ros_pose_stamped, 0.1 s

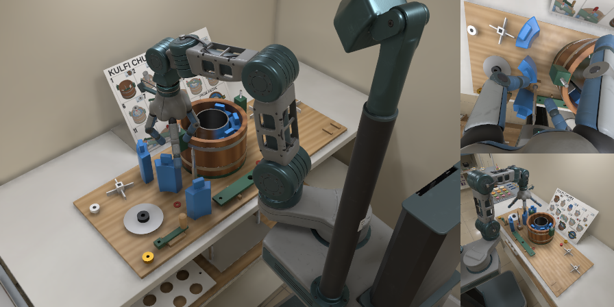R 500 226 203, 0 0 -100, -44 -90 0, 47, tips 0 -33 157, 124 0 138, 0 33 158, -124 0 138. Base. Camera -372 686 1039, 59 -44 -68, -60 -80 0
pose: {position: {x: 0.5003, y: 0.2256, z: 0.2033}, orientation: {x: 0.974, y: -0.227, z: -0.001, w: 0.002}}
gripper: {position: 0.0470}
thumb: {thumb_x: 0.0000, thumb_y: -0.0327, thumb_z: 0.1575}
index: {index_x: 0.1237, index_y: 0.0000, index_z: 0.1384}
middle: {middle_x: 0.0000, middle_y: 0.0332, middle_z: 0.1576}
ring: {ring_x: -0.1238, ring_y: 0.0000, ring_z: 0.1384}
base: {forward: 0.0000, left: 0.0000, turn_left: 0.000}

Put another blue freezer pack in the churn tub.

pose: {position: {x: 0.5051, y: 0.2522, z: 0.1872}, orientation: {x: 0.957, y: -0.290, z: -0.001, w: 0.002}}
gripper: {position: 0.0471}
index: {index_x: 0.1240, index_y: 0.0000, index_z: 0.1381}
middle: {middle_x: 0.0000, middle_y: 0.0326, middle_z: 0.1571}
ring: {ring_x: -0.1240, ring_y: 0.0000, ring_z: 0.1386}
base: {forward: 0.0001, left: 0.0000, turn_left: 0.000}
